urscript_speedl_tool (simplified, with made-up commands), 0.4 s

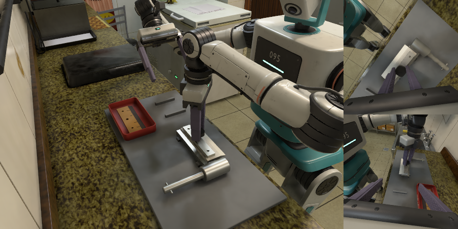R -16 381 783, 33 67 -67, -90 1 -44, 128. L 52 466 573, 0 100 0, -32 0 -95, 36. Base. Camera 543, -3 58 82, 100 5 0

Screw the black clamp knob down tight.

right: speedl(in_tool([0.000, 0.000, 0.000, 0.00, 0.00, 0.00]), a=5)
right: rq_move(0)
left: speedl(in_tool([0.000, 0.002, 0.000, 0.01, 0.00, 0.00]), a=5)
left: rq_move(160)
set_base([0.000, 0.000, 0.000])
